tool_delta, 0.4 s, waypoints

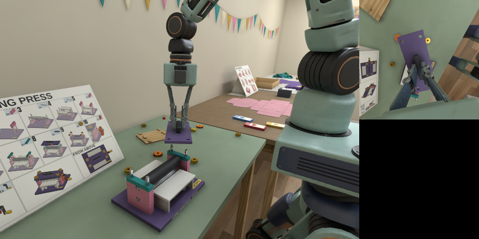R 3 224 618, 0 100 -6, 100 0 0, 13. Base. Camera 1203, 1 33 95, 100 -3 0

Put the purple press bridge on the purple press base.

R410466511501504551487 B500500500
